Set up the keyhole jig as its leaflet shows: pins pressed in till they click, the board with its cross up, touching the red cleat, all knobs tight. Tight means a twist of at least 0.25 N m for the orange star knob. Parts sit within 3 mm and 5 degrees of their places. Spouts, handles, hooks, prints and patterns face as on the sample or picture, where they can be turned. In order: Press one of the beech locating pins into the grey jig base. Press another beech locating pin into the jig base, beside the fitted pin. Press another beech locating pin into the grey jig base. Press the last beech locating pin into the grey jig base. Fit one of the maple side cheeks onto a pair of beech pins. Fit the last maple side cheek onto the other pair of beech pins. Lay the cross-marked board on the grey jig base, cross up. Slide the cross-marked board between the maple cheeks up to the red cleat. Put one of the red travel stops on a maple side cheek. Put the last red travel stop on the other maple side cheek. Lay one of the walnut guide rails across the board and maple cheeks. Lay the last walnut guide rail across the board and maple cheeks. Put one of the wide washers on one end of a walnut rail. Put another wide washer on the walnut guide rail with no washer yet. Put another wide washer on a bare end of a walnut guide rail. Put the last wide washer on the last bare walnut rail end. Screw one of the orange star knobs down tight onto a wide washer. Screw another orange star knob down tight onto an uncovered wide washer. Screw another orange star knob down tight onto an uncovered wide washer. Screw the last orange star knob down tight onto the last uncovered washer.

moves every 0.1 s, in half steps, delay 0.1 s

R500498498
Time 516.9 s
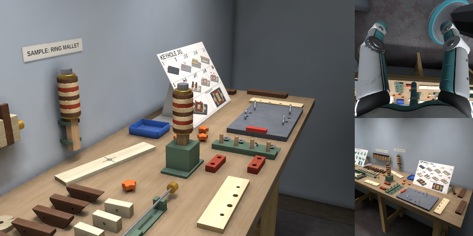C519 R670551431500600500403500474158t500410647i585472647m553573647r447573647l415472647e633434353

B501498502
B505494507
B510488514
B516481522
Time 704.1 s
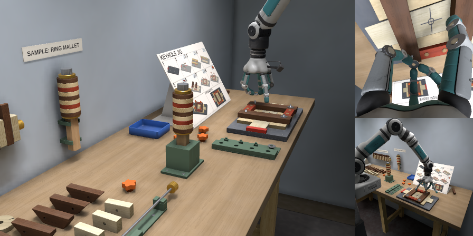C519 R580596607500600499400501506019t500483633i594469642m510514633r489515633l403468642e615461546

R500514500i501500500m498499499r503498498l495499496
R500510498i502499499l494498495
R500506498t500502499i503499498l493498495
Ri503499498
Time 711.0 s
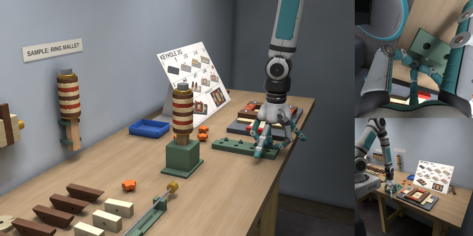C519 R574614515500600500440500580020t500482632i613463629m511515633r490514633l389464631e594451508

Rt500501499m500499499r501499499
Rt500503497i498501502m498498497r502497497l501500500
Ri494502505m498497497l504501504
R502496500i493502506l506502505
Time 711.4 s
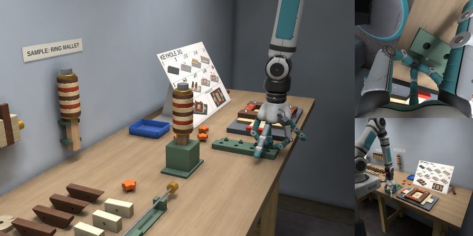C519 R574614515500600500440500580019t500482633i612464630m511514633r490514633l390464632e594451508

R502488500i494502505m498498498l505502504
R502476509i494502505
R500460522i494502505l505502504
R495454546
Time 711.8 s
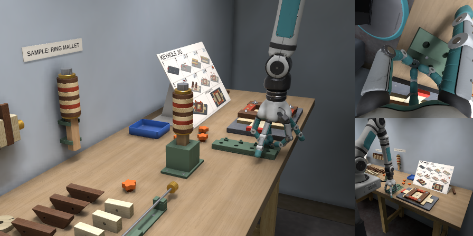C519 R574611516500600500440500580019t500482633i605466636m510514633r490514633l396466637e596449508

R491454574498498500500i498501501
R488462600l501500500
R485472615500498500500
R483478623
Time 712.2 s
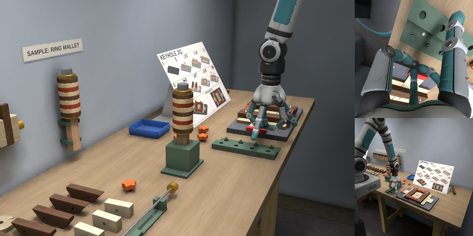C519 R572602530500600499440501580019t500482633i599468641m510514633r490514633l400468640e604445512

R483480625502496498500i505498497l504501502
R483480625
R486480622500498500500l505502503
R488482608500498500500m499498498l504502502
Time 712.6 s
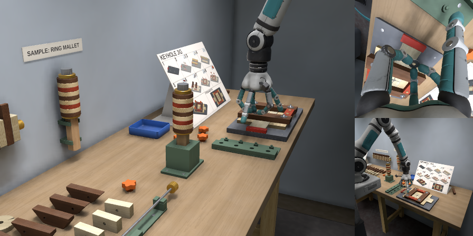C519 R567597560500600499438501578019t500482633i601467639m510514633r490514633l403468641e608449526

R489490585502498500500i499500500
R493500556502498500500
R496508528i498501501
R500512510i496502502
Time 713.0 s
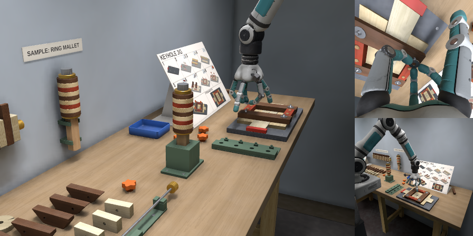C519 R565596576500600499437501577019t500482633i600467639m510514632r490514633l407470643e608453531

R502512502i495502503
R502510500
R500508498i496501502m499498499
R500504498
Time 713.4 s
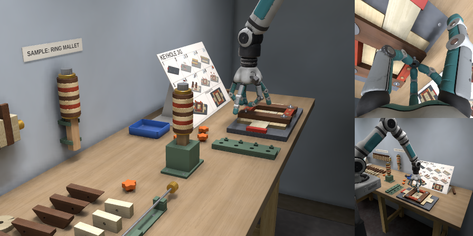C519 R565599578500600499437501577019t500482633i595469642m511514632r490514633l407470643e606455533

hold
hold
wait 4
R502502498
R502506498
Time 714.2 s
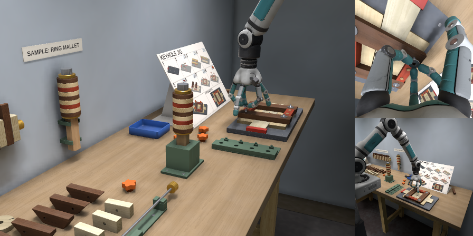C519 R565600577500600499437500577019t500482633i593470643m511514632r490514633l407470643e606455533

R502512498
R502514500
R502512500
R502508500
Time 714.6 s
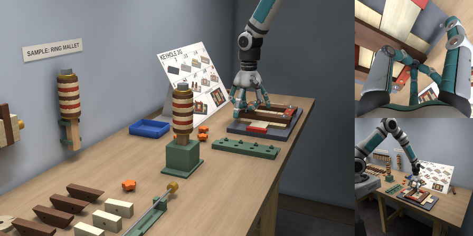C519 R565603577500600499437501577019t500482633i593470643m511514632r490514633l407470643e605457534

hold
hold
hold
R502502498t500502499m499499500r501498499
R502504498t500501500m500499500r500499500
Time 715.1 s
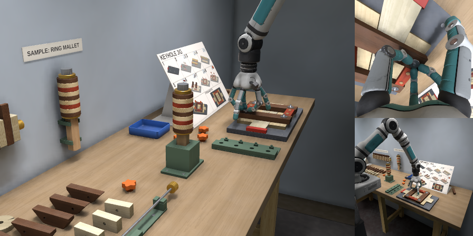C519 R565603577500600499437500577019t500482633i593470643m511515632r490514633l407470643e605458535

R502504498t500499500m500501500r500501500
R502502500m501501500r499501500
R502502500t500498500r499502500
R502498500t500497500i505498497m502502500r498503500l495498498
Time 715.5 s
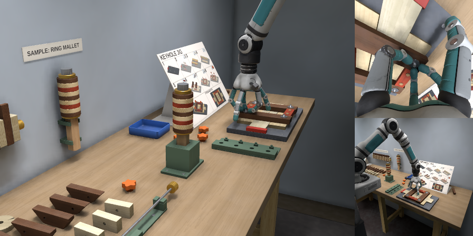C519 R565604577500600499437501577021t500482633i593470643m511515633r490514633l407470643e605458535

R502490498t500494500i511496493m504505500r496505500l489496494
R500480498i513496492l487496491
R500466498i511497492m502503500l491497493
R502456500i509497493l493497493
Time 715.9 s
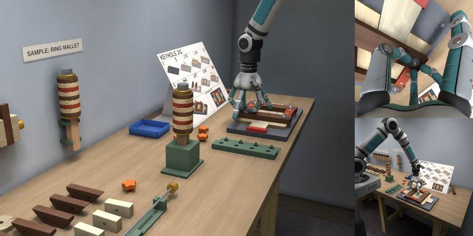C519 R565602577500600499437500577032t500476633i604466636m514519633r486519633l395466636e606456533

R502456500i507498494r499501499l491497492
R502466500
R502482498
Rl497499497
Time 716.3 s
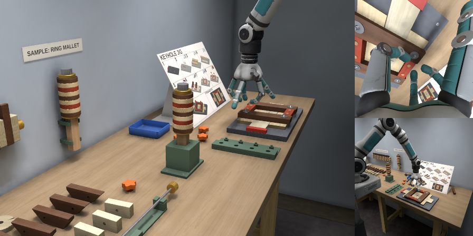C519 R565595577500600499437500577034t500475633i612464630m515520633r485520633l390464632e608452531

R502498500
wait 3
Rt500497502i499500501m502502502r499502503l499500499
Rt500484511i493502506m510513511r491513511l506502504
Rt500463516i483505512m523532517r477532517l515505511
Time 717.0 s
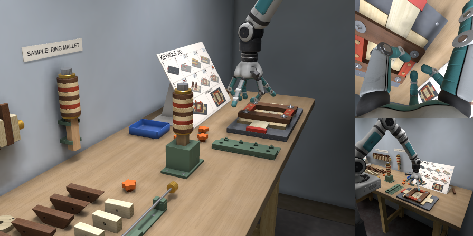C519 R565594577500600499437500577038t500473634i612464630m516521634r484522634l389464631e609452531

Rt500448511i477507514m532545511r467544511l521507513
Rt500457503i480506511m528539502r471539502l517505509
Rt500471497i488504506l509503503
Rm507510497
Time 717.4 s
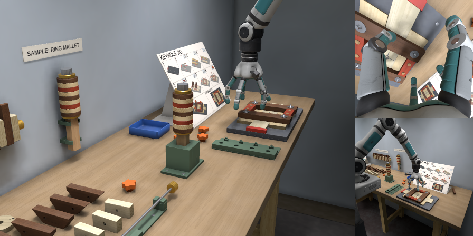C519 R565594577500600499437500577140t500423649i591470644m546563649r454563649l413472647e609452531

Rr498503499
hold
R495498495500494500500t500508500i496502500m498497500r502497500l502501499
R482500488500482500500t500512501i492503501m496494500r504494500l506502500
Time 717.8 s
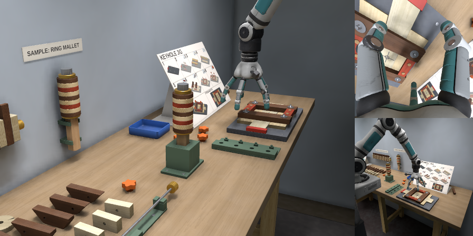C519 R565594577500600499436501577158t500410646i585472646m553572647r447573647l415473647e608452530

R460500478500462500500t500512500i490503500m494492500r506492500l509503500
R436502465500438500500t500508500i490503500m494492500r506492500l509503500
R416502452500420500500t500506500i490503500m494492500r506492500l510503500
R405502446500410502500t500504500i490503500m494492500r506492500l510503500
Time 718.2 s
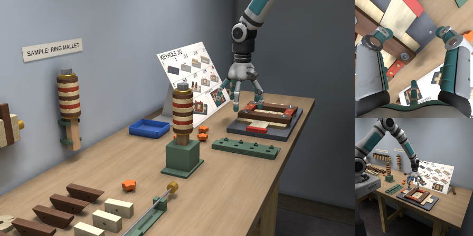C519 R554594572501600499414501550138t500425647i573476647m545562647r454563647l426476647e602454527

R401502443500404502500t500504500i490503500m494491500r507491500l510503500
R401504445500404502500t500505500i490503500m494491500r507491500l511503500
R410504451500414502500t500506500i489504500m493491500r506491500l511503500
R427506459500428500500t500507500i489504500m493491500r506491500l511503500
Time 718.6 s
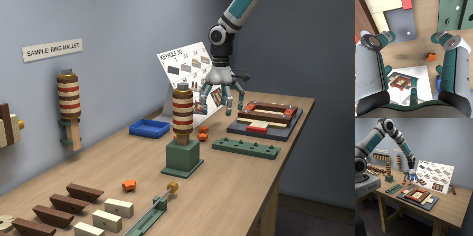C519 R533596560501600500401501483116t500431647i561480647m538552647r462552647l439480647e591460522

R451510472500448500500t500508500i489504500m493491500r506491500l510504500
R473512484500472502500t500508500i489503500m493491500r507491500l511504500
R491510494500488502500t500509500i489503500m493491500r507491500l511504500
R498506500t500509500i489504500m493491500r507491500l511504500
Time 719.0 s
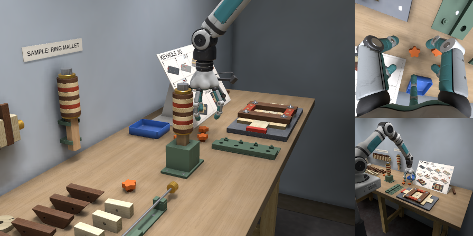C519 R523598554501600500412501452092t500441647i548484647m530541647r470542647l451484647e587464520

R502504500t500509500i490504500m494491500r507491500l511503500
Rt500510500i495502500m497495500r503495500l506502500
Rt500510500i496501500m497496500r503496500l505501500
Rt500511500
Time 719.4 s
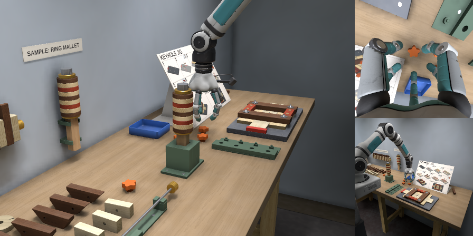C519 R523599554501600500413500452071t500451647i538488647m524533647r476533647l462488647e586464520

Rt500503499i494502498m496495498r504494498l506502498
Rt500509497i486505495m491488495r509488495l514505495
R504500501t500503500i499500500m500499500r501499500l501500500
R504508501500502500500t500506501i500500502m500500502r500500502l500500502
